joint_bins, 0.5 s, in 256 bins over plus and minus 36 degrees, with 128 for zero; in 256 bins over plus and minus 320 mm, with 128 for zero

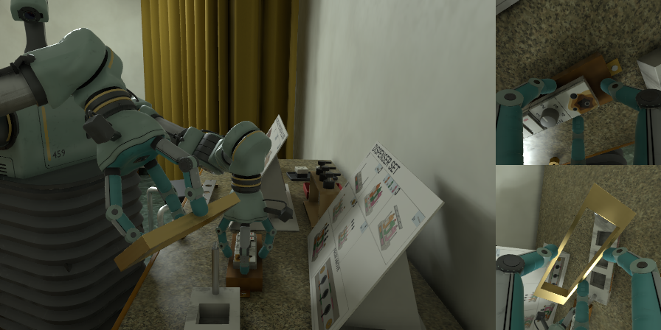R joints 93 51 -72 108 -153 111 21, 604 -299 246, 63 -9 -77, -77 4 -64, 65, tips 0 -39 147, 32 27 149, -32 27 149. L joints 71 0 -56 65 111 -141 -140, 574 -12 47, 0 0 -100, 37 -93 0, 67, tips 0 42 147, 36 -21 146, -36 -21 146. Torso joints 288. Base. Camera 851 -658 430, -38 89 -25, 92 39 1

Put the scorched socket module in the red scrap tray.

128 128 128 128 128 128 128 90 128 128 128 128 128 128 128 128 128 128 128 128 128 128 128 128 62 128 119 128 126 129 128 130 129 128 128 128 128 128
